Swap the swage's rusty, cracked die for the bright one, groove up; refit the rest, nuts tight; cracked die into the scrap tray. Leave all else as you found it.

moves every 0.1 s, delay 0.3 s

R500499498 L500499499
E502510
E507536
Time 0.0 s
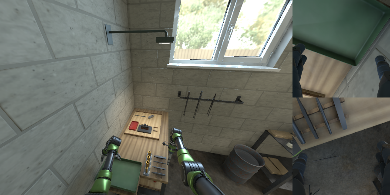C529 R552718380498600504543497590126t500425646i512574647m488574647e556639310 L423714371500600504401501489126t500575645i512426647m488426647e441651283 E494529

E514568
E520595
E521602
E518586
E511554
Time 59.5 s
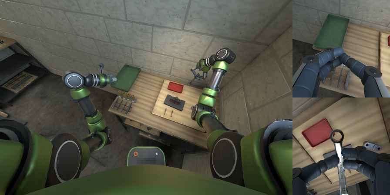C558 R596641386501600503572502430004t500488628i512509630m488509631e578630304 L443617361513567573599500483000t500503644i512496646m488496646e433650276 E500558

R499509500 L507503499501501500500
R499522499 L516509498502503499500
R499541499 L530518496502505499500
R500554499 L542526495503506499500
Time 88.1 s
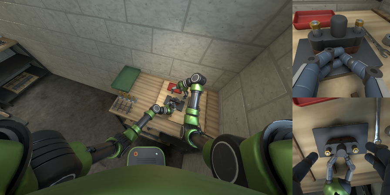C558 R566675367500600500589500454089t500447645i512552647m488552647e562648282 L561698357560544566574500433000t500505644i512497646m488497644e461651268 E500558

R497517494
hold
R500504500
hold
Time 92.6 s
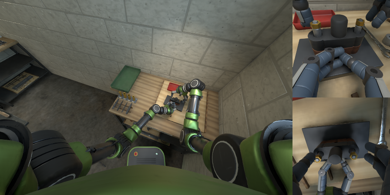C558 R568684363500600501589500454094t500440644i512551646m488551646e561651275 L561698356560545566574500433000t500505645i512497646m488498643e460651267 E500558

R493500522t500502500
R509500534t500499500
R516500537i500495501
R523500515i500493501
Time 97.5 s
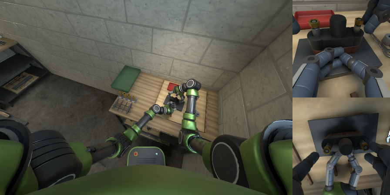C558 R562683365500600500589500455089t500448646i512557646m488552647e560651277 L561697357560544566574500433000t500505644i512496646m488496644e461651268 E500558

R501501478i500501500m500498500 Lm500499502
R495500482
R495501479m500501500
R482500482t500505501
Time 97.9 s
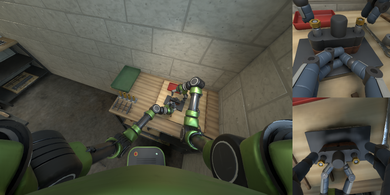C558 R570683366500600500589500455088t500447645i512551647m488552647e562650278 L561698357560545566574500433000t500505644i512497646m488497644e461651267 E500558

R468499491t500509501
R475499508t500510501 Lm500498502
R493500522t500503500
R509500534t500499500
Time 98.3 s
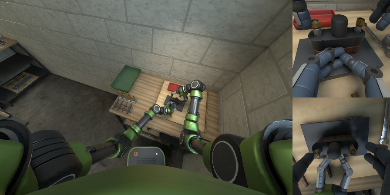C558 R567683361500600501589500454095t500440645i512552647m488552647e561651272 L561698356560545566574500433000t500505644i512497646m488498644e461651267 E500558

R515500537i500495501
R523500515i500494501
R530499491i500498500m500494501
R519501477m500494501
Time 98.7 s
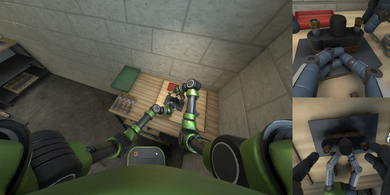C558 R562683366500600500589500455089t500448645i512557646m488552647e560651277 L561698357560544566574500433000t500505644i512496646m488496644e461651268 E500558

R502501478m500498500 Lm500499502
R495500481
R495501479
R481500482t500505501
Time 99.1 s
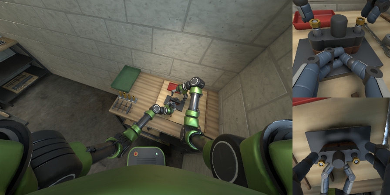C558 R569683366500600500589500455088t500447645i512552647m488552647e562650278 L561698357560545566574500433000t500505644i512497646m488497644e461651267 E500558

R468499492t500509501
R475499508t500510501
R493500522t500503500
R509501534t500499500
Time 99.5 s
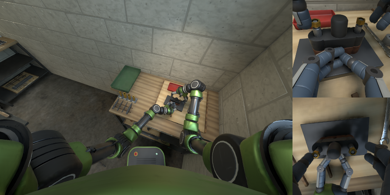C558 R567683361500600501589500454095t500440645i512552646m488552647e561651272 L561698356560545566574500433000t500505644i512497646m488498644e461651267 E500558

R515500537
R524500515i500494501
R530499491i500498501
R519501477m500494501
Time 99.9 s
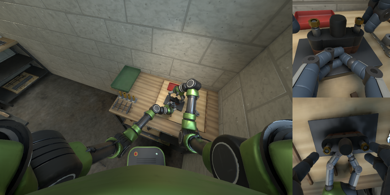C558 R562683366500600500589500455089t500448645i512557646m488552647e560650277 L561698357560544566574500433000t500505644i512496646m488496644e461651268 E500558

R501500478m500498500
R495500481
R496501479
R490500479t500505500
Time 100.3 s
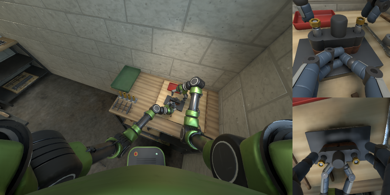C558 R569683366500600500589500455088t500447645i512552647m488552646e562650278 L561698357560545566574500433000t500505644i512497646m488497644e461651267 E500558

R481500484t500509501
R480499492t500511501
Rt500505501
Rt500500501
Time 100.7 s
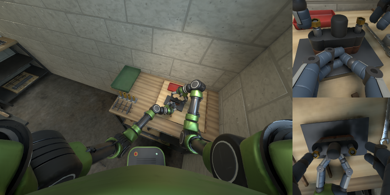C558 R568683361500600501589500454096t500439644i512552647m488551646e561651272 L561698356560544566574500433000t500505644i512497646m488498644e461651267 E500558

Rt500498500
hold
hold
R492500502
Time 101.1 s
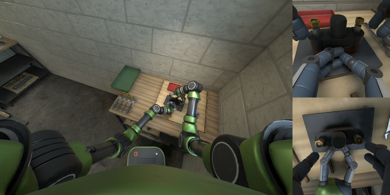C558 R562683359500600500589500455086t500449646i512552647m488551646e559652271 L561698357560544566574500433000t500505644i512496646m488497644e461651268 E500558

R487500507
R494500516
R508500525
R516500534i500500499
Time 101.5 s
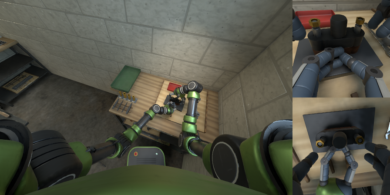C558 R562683359500600500589500455088t500447645i512552647m488551646e559652271 L561698357560545566574500433000t500505644i512496646m488497644e461651268 E500558

R519499538i500494500
R525501516i500492500
R530500491i500497500
R518501477i500500501m500493501 Lt500497500m500500502
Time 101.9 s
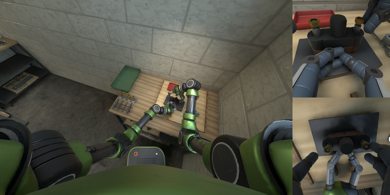C558 R562683366500600500589500454091t500447645i512558646m488551646e560651277 L561697357560544566574500433000t500505644i512496646m488496644e461651269 E500558

R501500478i500501500m500498501
R495500481 Lt500497499
R495501479
R482500482t500504501 Lt500498499
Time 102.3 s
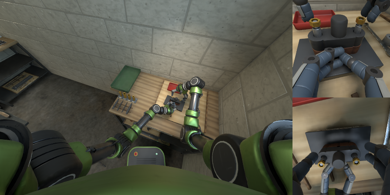C558 R570683366500600500589500455088t500447645i512551646m488552646e562649278 L561698357560545566574500433000t500505645i512497646m488498644e461651267 E500558

R468499491t500509501
R475499508t500510501
R493500522t500503500
R509501534t500499500
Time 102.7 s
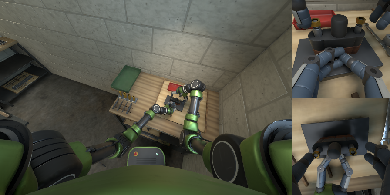C558 R567683361500600501589500454095t500440644i512552646m488552647e561651273 L561698356560545566574500433000t500505645i512497646m488498644e461651267 E500558

R515500538 Lm500500501
R524501515i500494501
R530499491i500498500
R519501477i500499500m500494500
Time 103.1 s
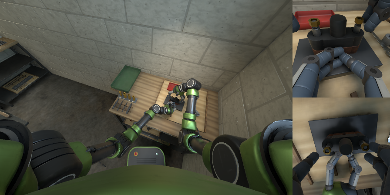C558 R562683366500600500589500455089t500448645i512557646m488552647e560650277 L561697357560544566574500433000t500505645i512496646m488497645e461651268 E500558

R501500478m500498500
R495500481
R495501479m500501500 Lm500499502
R482500482t500505501
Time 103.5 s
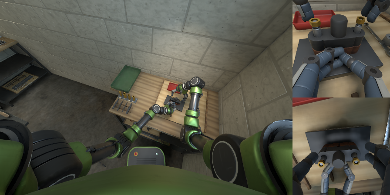C558 R570683366500600500589500455088t500447645i512552646m488552647e562649278 L561698357560545566574500433000t500505645i512497646m488497644e461651267 E500558

R468500491t500509501 Lt500498499
R475499508t500510501
R493500522t500503500
R509500535t500499500
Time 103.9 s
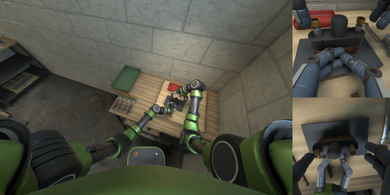C558 R568683361500600501589500454095t500440644i512552646m488552647e561651273 L561698356560545566574500433000t500505645i512497646m488498644e461651267 E500558

R515500537
R523501515i500494501
R530500491i500498501m500493501
R519501477
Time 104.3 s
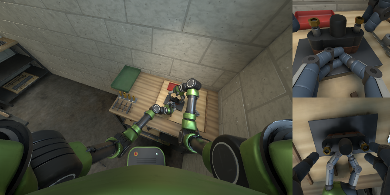C558 R563683367500600500589500455089t500448645i512554646m488554646e561649280 L561697357560544566574500433000t500505645i512496646m488497644e461651268 E500558

R502500478i500501500m500498500
R495499481
R495501479
R481500482t500505501
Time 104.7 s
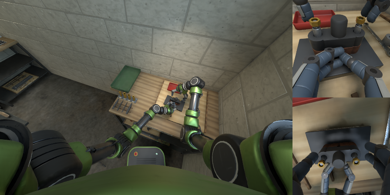C558 R570683366500600500589500455088t500447645i512551647m488552647e562649278 L561698357560545566574500433000t500505645i512497646m488498644e461651267 E500558

R467500491t500509501 Lt500498499m500498502
R475499508t500510501
R493500522t500503500
R510500535t500499500
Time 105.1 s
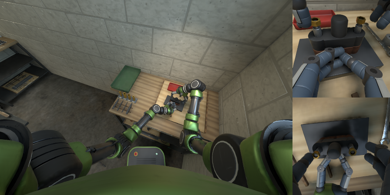C558 R568683361500600501589500454095t500440645i512552647m488552647e561651273 L561698356560545566574500433000t500505645i512497646m488498644e461651267 E500558

R515500537i500495500
R524501514
R529500489
R518501476m500495501
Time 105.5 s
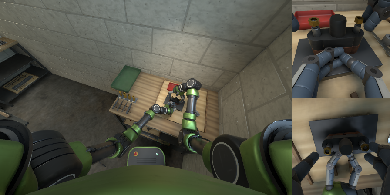C558 R562683366500600500589500455088t500449645i512556646m488552647e560650277 L561698357560544566574500433000t500505645i512496646m488496644e461651268 E500558

R501500478m500498500
R495500482
R495501480m500501500
R483500483m500501500
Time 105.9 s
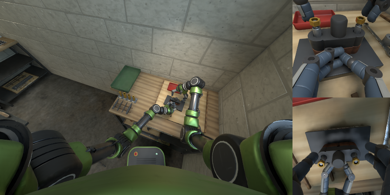C558 R570683366500600500589500455088t500447646i512552646m488552647e562649278 L561698357560545566574500433000t500505645i512497646m488497644e461651267 E500558

R468500492t500509501
R475499508t500509501
R493500522t500503500
R509500534t500499500
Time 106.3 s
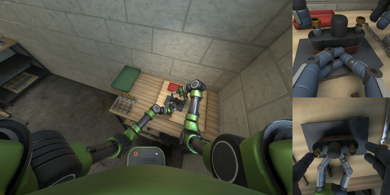C558 R566683360500600501589500455092t500443645i512552646m488552647e560652272 L561698357560544566574500433000t500505645i512497646m488497644e461651268 E500558

R514500539
R516500526i500495501
R518497511i500499501m500493501
R515485499m500494501
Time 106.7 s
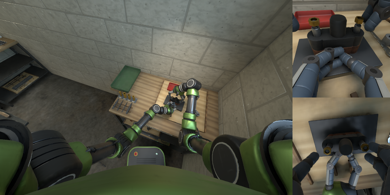C558 R562683366500600500589500455089t500448645i512556646m488552647e560650277 L561698357560544566574500433000t500505645i512496646m488496644e461651268 E500558

R509473495m500498500
R503470495
R500477496
R499487497
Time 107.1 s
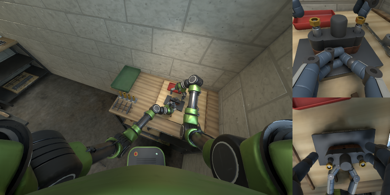C558 R567682371500600500589500455088t500447645i512552647m488552647e562648282 L561698357560545566574500433000t500505645i512497646m488497644e461651267 E500558

hold
hold
hold
R501500500
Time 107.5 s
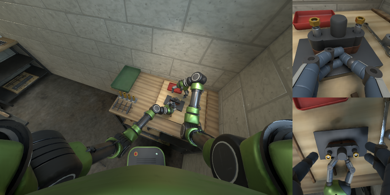C558 R568674370500600500589500455088t500447645i512552647m488552646e563647284 L561698357560544566574500433000t500505645i512496646m488497644e461651268 E500558

hold
R501500499500503500500t500508500i500493500m500491500 L497507495
R502500498500508500500t500512500i500489500m500488500 L494495492
R503499495500516500500t500512500i500489500m500488500 L483484490498499501500
R505498492500524500500t500512500i500489500m500488500 L466475490497497501500
R505496489500531500500t500512500i500488500m500488500 L450469493498494501500
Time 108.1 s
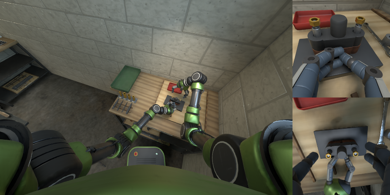C558 R568673370500600500589500455085t500449645i512551647m488550646e563647284 L561697357560545566574500433000t500505645i512496646m488497644e461651268 E500558

R505495487500535500500t500512500i500488500m500488500 L439473494497492502500
R505496487501536500500t500512500i500488500m500488500 L434478495497491502500
R506497488501537500500t500512500i500487500m500488500 L432481497496490502500m500501500
R506497489501536500500t500512500i500487500m500488500 L432483497496490502500
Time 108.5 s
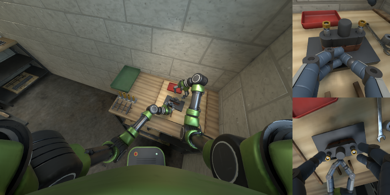C558 R569673367500600500577500436055t500464646i512537647m488535647e561649278 L552692353558547566575499434000t500505645i512496646m488496645e453654260 E500558

R506497489500535500500t500503499i500497499m500498499 L432483497496490502500
R505497490500530500500t500513495i500490496m500490497 L432483497497490502500
R504498491500524500500t500502499i500497499m500498499 L432483497497490502500
R503498494500516499500t500512496i500490497m500491497 L432483497497490502500
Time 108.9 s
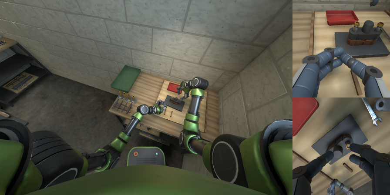C558 R571672364500600500546500411026t500479646i512522647m488521647e560652272 L532686353550551569582499442000t500505645i512496646m488496645e445655250 E500558

R501499496500509499500t500518492i500485495m500486495 L432484497496490502500
Rt500497503i500501502m500501502 L432484497496490502500
R500500499t500498502i500501501m500501501 L432484497496490502500
Rt500488506i500507504m500507504 L432483497497490502500
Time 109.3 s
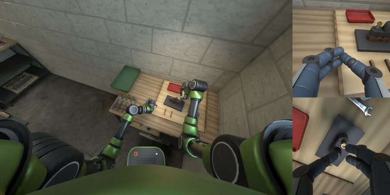C558 R573671362499600500519500402011t500487643i512515645m488515645e558653268 L510680352542555572587498451000t500505645i512496646m488496645e440655240 E500558

L432483497497490502500t500497499
L432482497497490502500
L432483497496490502500
Rt500499500i500501500 L432483498496490502500m500501500
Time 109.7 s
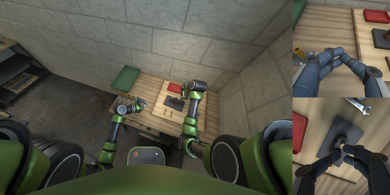C558 R573671361500600500516500401006t500489644i512512645m488512645e558653268 L489675351533559574592498460000t500505645i512496646m488496645e440655233 E500558

L433483498496490502500
L436484499497490502500
L442485498497491502500
L452488498497493502500
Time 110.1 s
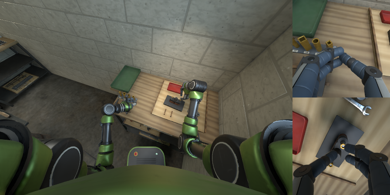C558 R573671361500600500516500401014t500484646i512515647m488514647e558653268 L465669351524563574596498471000t500505645i512496646m488496646e444654231 E500558

L464491498498495502500
L477494499
hold
hold
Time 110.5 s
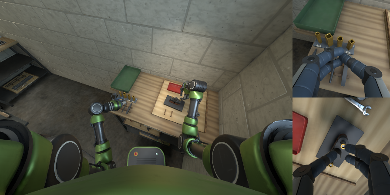C558 R573671361500600500516500401014t500484646i512515647m488514647e558653268 L448665350516565574598499479000t500505645i512496646m488496646e446655234 E500558

hold
hold
hold
hold
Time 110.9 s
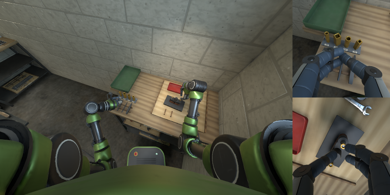C558 R573671361500600500516500401014t500484646i512515647m488514647e558653268 L442664350514566574598500482000t500505645i512496646m488496646e446655236 E500558

R500499498
R499498498
hold
L501499499
hold
R500500499
hold
R500501499
R500510498
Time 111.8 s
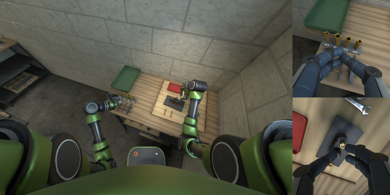C558 R573671361500600500516500401014t500484646i512515647m488514647e558653268 L443664350514566574598500482000t500505645i512496646m488496646e446655236 E500558

R499520497500500501500
R499527497
R499527498
R500522499
R500516499
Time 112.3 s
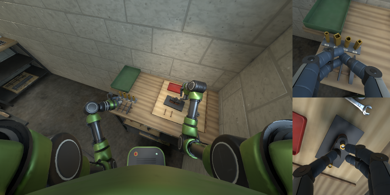C558 R573673361500600500516500401014t500484646i512515647m488514647e558653267 L443664350514566574598500482000t500505645i512496646m488496646e446655236 E500558

hold
hold
hold
hold
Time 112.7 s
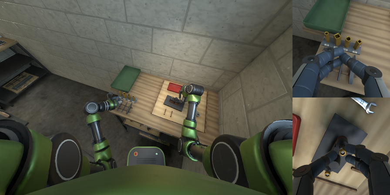C558 R573681361499600500516500401014t500484646i512515647m488514647e557654264 L443664350514566574598500482000t500505645i512496646m488496646e446655236 E500558

Rt500505500i500495500m500496500 Lt500497499
Rm500495500
Rt500505500i500495500m500495500
Rt500505500i500494500m500494500
Rt500501500i500494500m500494500
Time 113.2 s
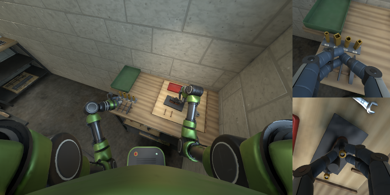C558 R573682361499600500516500401012t500485646i512514647m488514647e557654263 L443664350514566574598500482000t500505645i512496646m488496646e446655236 E500558

Rt500502499i500499499m500498499
Rt500505497i500498498m500497498
Rt500509496i500496497m500495497
Rt500509496i500495497m500494497
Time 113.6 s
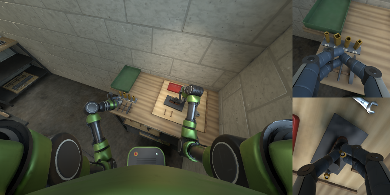C558 R573682361499600500516500401003t500489646i512509647m488509648e557654263 L443664350514566574598500482000t500505645i512496646m488496646e446655236 E500558

Rt500508497i500495498
hold
hold
hold
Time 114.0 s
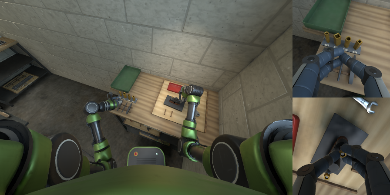C558 R573682361499600500516500401002t500490645i512508646m488509647e557654263 L443664350514566574598500482000t500505645i512496646m488496646e446655236 E500558

R500499499500495500500
R500499499500489500500
R500499499500484500500
R500498499500482500500
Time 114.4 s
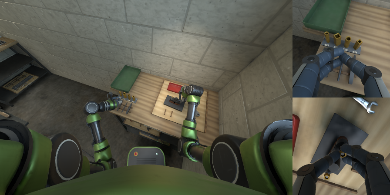C558 R573682361499600500516500401002t500490645i512508646m488508646e557654263 L443664350514566574598500482000t500505645i512496646m488496646e446655236 E500558

R500494499500486500500
R499489498
R496483493500495500500
R490481485500496500500
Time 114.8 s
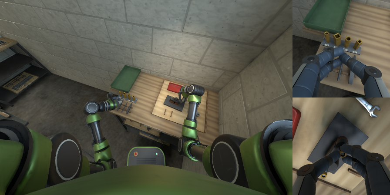C558 R573682361499600500529500404001t500490645i512508646m488508646e558654264 L443664350514566574598500482000t500505645i512496646m488496646e446655236 E500558

R480487470500493500500
R471497456500490500500 L499500499
R464509447500488500500
R463519444500487500500
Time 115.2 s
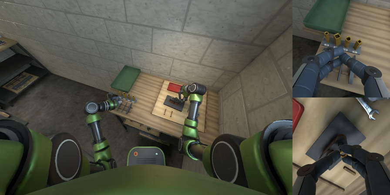C558 R572678359500600500537500407001t500490645i512508646m488509646e558653265 L443664350514566574598500482000t500505645i512496646m488496646e446655236 E500558

R465531448500488500500
R471541455500490500500
R478543466500492500500
R485539476
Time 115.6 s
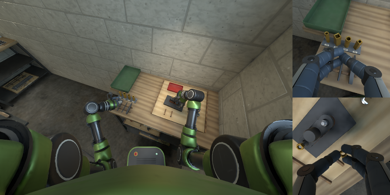C558 R562679345500600500547500412001t500490645i512508646m488509646e554655251 L443664350514566574598500482000t500505645i512496646m488496646e446655236 E500558

R491526486500497501500
hold
hold
R500500499500500500500
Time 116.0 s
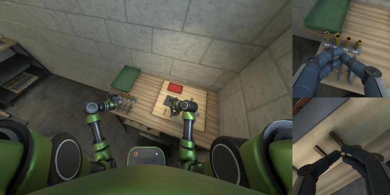C558 R554692333500600500556500417001t500490645i512508646m488509646e551655235 L443664351514566574598500482000t500505645i512496646m488496646e446655236 E500558

R500500499
hold
hold
hold
hold
